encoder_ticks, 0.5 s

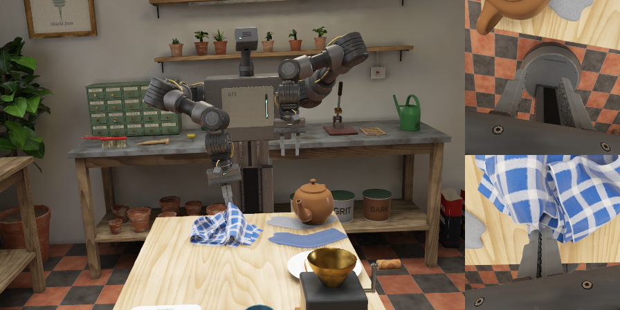R joints 102 11 -116 86 -60 15 -19, 566 -81 951, 0 12 -99, 10 -99 -12, 2. L joints 122 21 -109 121 -69 22 5, 440 143 1085, 0 0 -100, -6 -100 0, 39. Torso joints 760. Camera 2132 -11 1501, -97 -3 -24, -2 100 -5
3212,2172,729,3026,1360,2222,1833,2,3441,2289,805,3421,1267,2303,2105,39,760

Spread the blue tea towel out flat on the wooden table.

3198,2373,732,3038,1508,2307,1537,0,3353,2083,780,3193,1299,2279,2122,39,760
